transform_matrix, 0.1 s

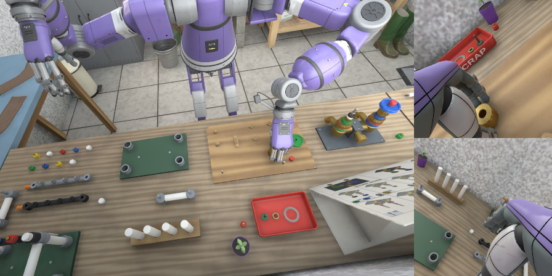R 295 -437 317, 0 0 -100, 100 0 0, 96, tips 15 -12 123, 21 106 124, 4 106 125, -13 107 122. L 487 143 21, 0 0 -100, -98 18 0, 40, tips 14 -20 125, 24 -75 126, 7 -74 125, -10 -40 66. Base. Camera 791 -78 663, -53 -1 -85, 14 99 -9
right matrix: 0.000 1.000 -0.001 0.295 1.000 0.000 0.004 -0.437 0.004 -0.001 -1.000 0.317; gripper: 0.096; thumb: 0.015 -0.012 0.123; index: 0.021 0.106 0.124; middle: 0.004 0.106 0.125; ring: -0.013 0.107 0.122
left matrix: -0.182 -0.983 0.000 0.487 -0.983 0.182 0.002 0.143 -0.002 0.000 -1.000 0.021; gripper: 0.040; thumb: 0.014 -0.020 0.125; index: 0.024 -0.075 0.126; middle: 0.007 -0.074 0.125; ring: -0.010 -0.040 0.066
base: 0.000 0.000 0.000

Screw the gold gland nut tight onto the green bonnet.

left matrix: -0.182 -0.983 0.001 0.487 -0.983 0.182 0.002 0.143 -0.002 0.000 -1.000 0.021; gripper: 0.024; thumb: 0.015 -0.027 0.125; index: 0.024 -0.064 0.126; middle: 0.007 -0.064 0.125; ring: -0.010 -0.041 0.065
